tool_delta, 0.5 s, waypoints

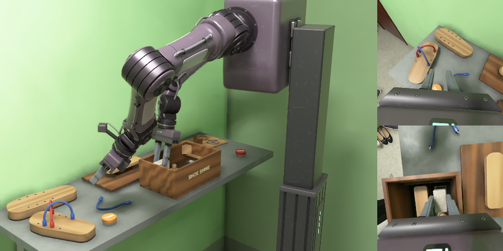R -104 633 1546, -16 97 -20, -77 0 64, 30. L -282 578 1279, -66 75 11, 16 0 99, 29. Base. Camera 729, 0 31 95, 100 0 0

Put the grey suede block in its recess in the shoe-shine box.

R492500527500500500490 L500500500 B500500500
